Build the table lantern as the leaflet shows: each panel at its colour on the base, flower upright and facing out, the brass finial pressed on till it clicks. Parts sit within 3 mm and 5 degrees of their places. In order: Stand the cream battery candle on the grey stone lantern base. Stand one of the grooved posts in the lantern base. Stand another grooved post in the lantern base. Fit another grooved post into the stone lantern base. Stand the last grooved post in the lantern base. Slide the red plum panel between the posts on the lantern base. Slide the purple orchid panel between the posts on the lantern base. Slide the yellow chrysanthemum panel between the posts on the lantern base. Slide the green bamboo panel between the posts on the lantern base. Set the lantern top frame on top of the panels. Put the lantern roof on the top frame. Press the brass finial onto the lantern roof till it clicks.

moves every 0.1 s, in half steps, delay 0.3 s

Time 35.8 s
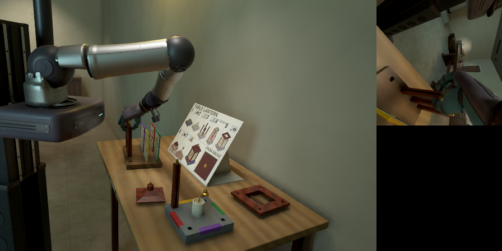C515 R436581531481580557405499469021t515529624i523566625m506564625r490540566l479539560e490497438

Ri500495500
Rt501506498i500499499m500496498
Rt502514497i500498499m499493498r500500498l500501498
Rt502519495i499497498m499492497r500500497l501500497
Ri499494498l501501497
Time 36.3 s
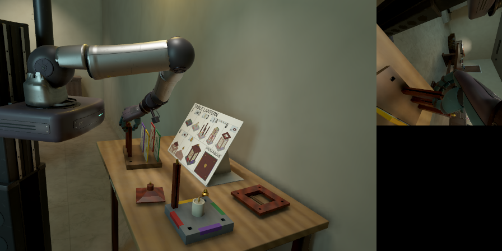C515 R436582532481580557405500469017t514529625i524561626m507561626r490540566l479539560e490498439

R497496498t501515495m500491496r500500497l501501497
R497478498r500500497
R498456496l500500498
R508430484501506498500r500500497l500500498
R519416465501514498500
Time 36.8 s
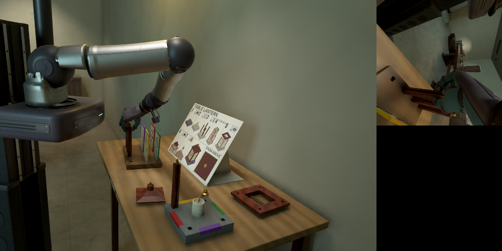C515 R436582532481580557405500469013t515533625i524562625m506560626r490541562l479540556e490498439

R540418435500522500500r500501497l500501498
R556432410500528500500
R570454390500532500500
R576470380500534500500r500501499l500501499
R578482377500536500500
